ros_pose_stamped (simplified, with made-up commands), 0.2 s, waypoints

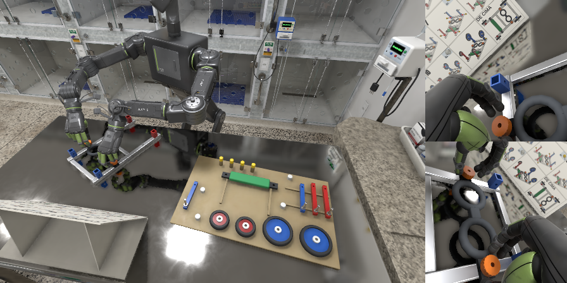R 571 -102 46, 3 4 -100, 67 74 5, 34, tips 14 23 124, 23 71 126, 6 72 126, -10 41 65, -22 39 59. L 585 88 47, 5 1 -100, -97 -24 -5, 34, tips 15 -22 124, 24 -71 125, 6 -71 125, -10 -40 65, -22 -39 60. Base. Camera 870 755 725, -61 -39 -69, -54 84 1
right_pose: {position: {x: 0.5708, y: -0.1021, z: 0.0461}, orientation: {x: 0.358, y: 0.933, z: 0.023, w: 0.009}}
right_gripper: {position: 0.0336}
right_thumb: {thumb_x: 0.0145, thumb_y: 0.0226, thumb_z: 0.1242}
right_index: {index_x: 0.0233, index_y: 0.0709, index_z: 0.1256}
right_middle: {middle_x: 0.0060, middle_y: 0.0715, middle_z: 0.1255}
right_ring: {ring_x: -0.0099, ring_y: 0.0406, ring_z: 0.0653}
right_little: {little_x: -0.0216, little_y: 0.0390, little_z: 0.0594}
left_pose: {position: {x: 0.5850, y: 0.0875, z: 0.0469}, orientation: {x: -0.787, y: 0.616, z: -0.016, w: 0.017}}
left_gripper: {position: 0.0343}
left_thumb: {thumb_x: 0.0155, thumb_y: -0.0219, thumb_z: 0.1244}
left_index: {index_x: 0.0237, index_y: -0.0710, index_z: 0.1252}
left_middle: {middle_x: 0.0065, middle_y: -0.0713, middle_z: 0.1249}
left_ring: {ring_x: -0.0100, ring_y: -0.0399, ring_z: 0.0650}
left_little: {little_x: -0.0216, little_y: -0.0392, little_z: 0.0595}
base: {forward: 0.0000, left: 0.0000, turn_left: 0.000}

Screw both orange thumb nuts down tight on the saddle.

right_pose: {position: {x: 0.5726, y: -0.1021, z: 0.0460}, orientation: {x: 0.092, y: 0.995, z: 0.028, w: 0.002}}
right_gripper: {position: 0.0344}
right_thumb: {thumb_x: 0.0146, thumb_y: 0.0218, thumb_z: 0.1243}
right_index: {index_x: 0.0232, index_y: 0.0709, index_z: 0.1256}
right_middle: {middle_x: 0.0060, middle_y: 0.0716, middle_z: 0.1253}
right_ring: {ring_x: -0.0100, ring_y: 0.0407, ring_z: 0.0658}
right_little: {little_x: -0.0214, little_y: 0.0390, little_z: 0.0596}
left_pose: {position: {x: 0.5846, y: 0.0886, z: 0.0460}, orientation: {x: -0.926, y: 0.376, z: -0.006, w: 0.021}}
left_gripper: {position: 0.0339}
left_thumb: {thumb_x: 0.0157, thumb_y: -0.0216, thumb_z: 0.1241}
left_index: {index_x: 0.0237, index_y: -0.0712, index_z: 0.1252}
left_middle: {middle_x: 0.0065, middle_y: -0.0714, middle_z: 0.1248}
left_ring: {ring_x: -0.0100, ring_y: -0.0400, ring_z: 0.0651}
left_little: {little_x: -0.0211, little_y: -0.0392, little_z: 0.0592}
base: {forward: -0.0002, left: 0.0003, turn_left: 0.000}
